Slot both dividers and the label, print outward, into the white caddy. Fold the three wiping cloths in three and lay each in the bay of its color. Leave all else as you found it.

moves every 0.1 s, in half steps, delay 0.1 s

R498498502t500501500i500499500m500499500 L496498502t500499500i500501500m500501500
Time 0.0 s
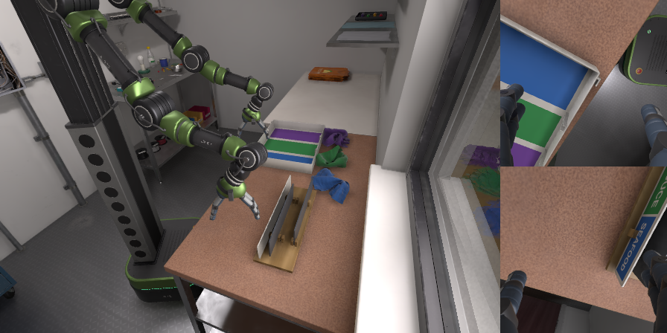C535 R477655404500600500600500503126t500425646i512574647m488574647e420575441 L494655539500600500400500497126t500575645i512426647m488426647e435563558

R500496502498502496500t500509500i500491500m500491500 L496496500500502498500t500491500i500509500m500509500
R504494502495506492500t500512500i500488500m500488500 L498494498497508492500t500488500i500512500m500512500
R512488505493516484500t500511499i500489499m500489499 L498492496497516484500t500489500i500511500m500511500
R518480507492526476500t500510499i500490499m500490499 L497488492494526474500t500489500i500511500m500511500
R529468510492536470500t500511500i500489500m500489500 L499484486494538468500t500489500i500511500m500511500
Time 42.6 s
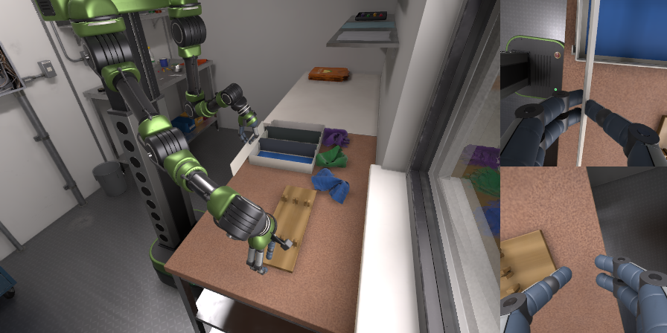C535 R500657363503600497445499417026t500478646i512521646m488521646e434593417 L490652525496600505593505463000t500508644i512494646m488494646e421630586

B488570501
B488570501
B489568501
B489564502
B490559501
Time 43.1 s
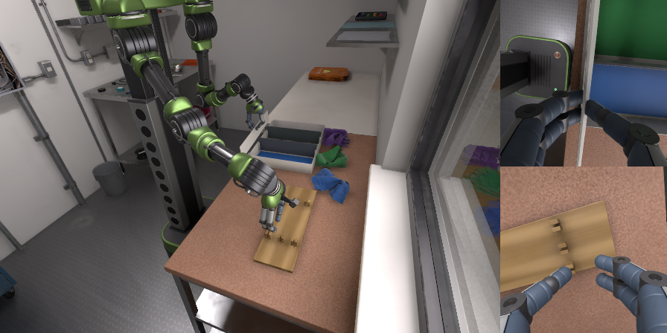C535 R510657399503600497445499416026t500478646i512521646m488521646e443593452 L498652560496600505593505463000t500508644i512494646m488494646e430630621

B491552501
Lm500526484 B493544501
B494534501
B496524501
B498513500
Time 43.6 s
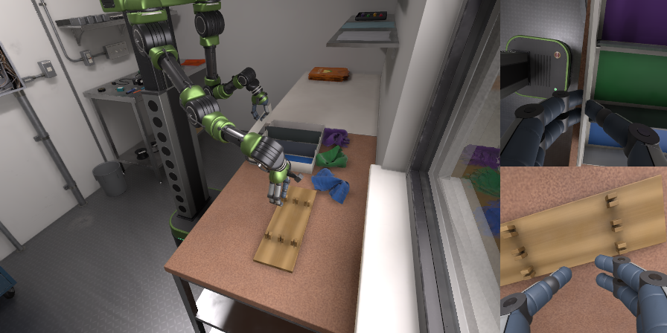C535 R517657425503600496445498416026t500478646i512521646m488521646e450593477 L505652586496600505593505463000t500508644i512494646m488494646e436630647

hold
hold
hold
hold
hold
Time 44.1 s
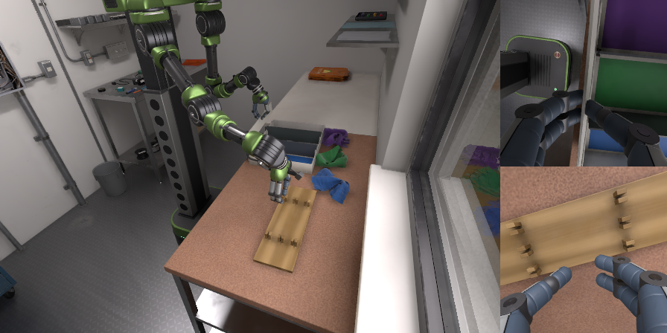C535 R518658427503600497445499416026t500478646i512521646m488521646e451593480 L506652588496600505593505463000t500508644i512494646m488495646e436630650

hold
L500514506
L500528506
L501540508
L501538510
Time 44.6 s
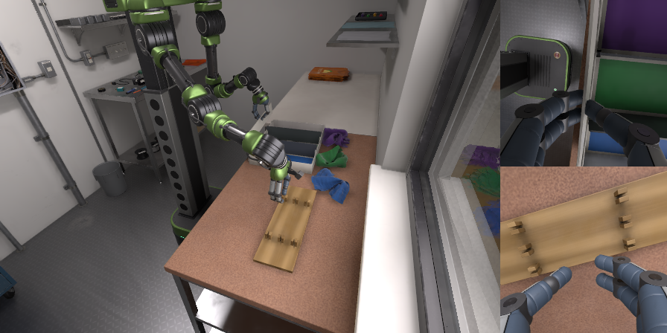C535 R518657427503600497445499416026t500478646i512521646m488521646e451593480 L506654589496600505593505463000t500508644i512494646m488495646e436630650

L501526508
hold
hold
L500500502t500473484i500526485
hold
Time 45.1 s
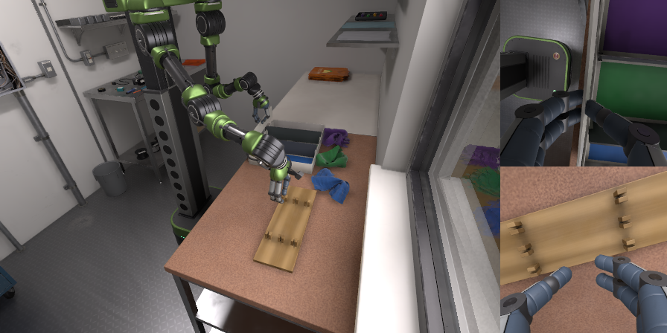C535 R518657427503600497445499416026t500478646i512521646m488521646e451593480 L506659590496600505593505463000t500508644i512494646m488495646e434630652

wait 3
L500498502
hold
hold
L498502498502498504500
L498506496502498506500
L500512494503498508500
L500520494503500508500
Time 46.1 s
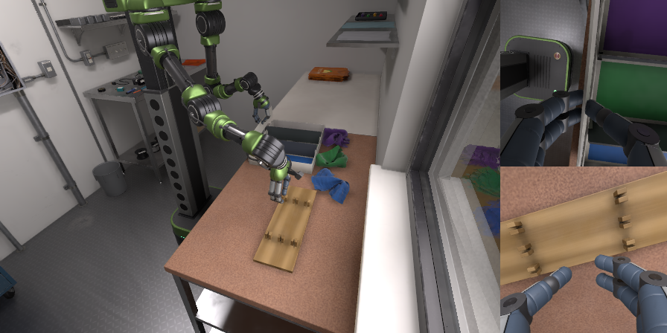C535 R518657427503600497445499416026t500478646i512521646m488521646e451593480 L506660589495600506593507464000t500508644i512494646m488495646e435630651

L500526496
L500528500
L502520500
L504510500
L506502496
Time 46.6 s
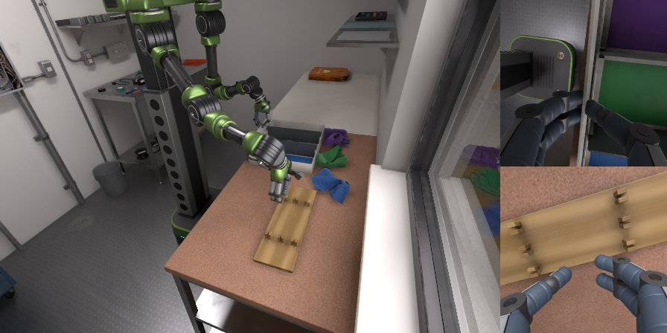C535 R518657427503600497445499416026t500478646i512521646m488521646e451593480 L506665588491599507593511464000t500508644i512494646m488495646e436630650

L503500492
L499500488
L495500482
L493500482
L491500483
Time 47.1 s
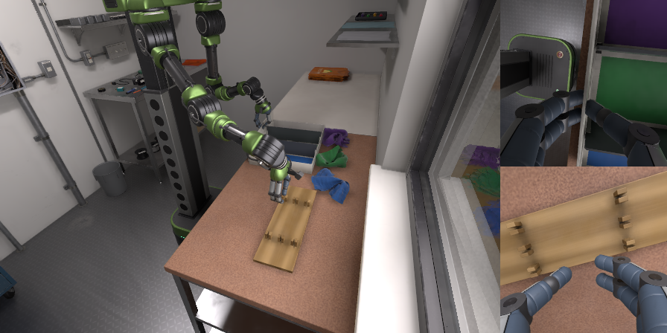C535 R518657427503600497445499416026t500478646i512521646m488521646e451593480 L507665586491599507593511464000t500508644i512495646m488495646e437631649

L493502490498500500500
L498506496498500502500
L500508502496500502500
L500510504496500502500
L500516506496500502500
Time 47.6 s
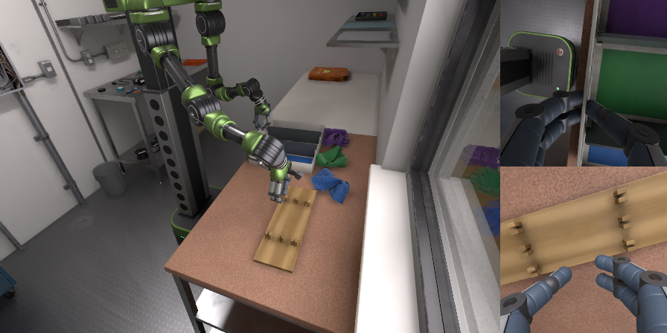C535 R518657427503600497445499416026t500478646i512521646m488521646e451593480 L506666583490599506593511464000t500508644i512495646m488495646e438631648

L500522506498500504500
L500530504
L500534502500500504500
L500532502500498504500
L500526502t500480489i500520489m500520488
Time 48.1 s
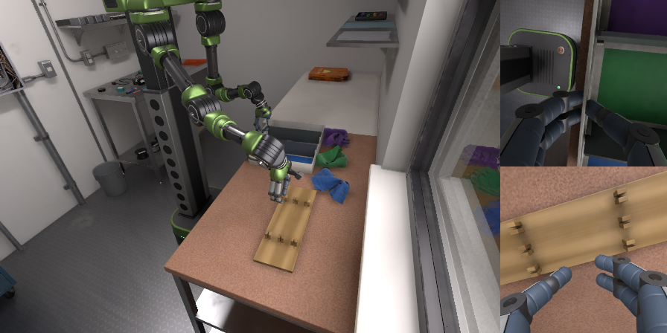C535 R518657427503600497445499416026t500478646i512521646m488521646e451593480 L506671584488599505592513464000t500508644i512495646m488495646e437631649

Lt500493497i500507497m500507497
L500506502t500501500i500499500m500499500
Lt500502500i500498500m500498500
Lt500503500i500497500m500497500
Lt500504500i500496500m500497500
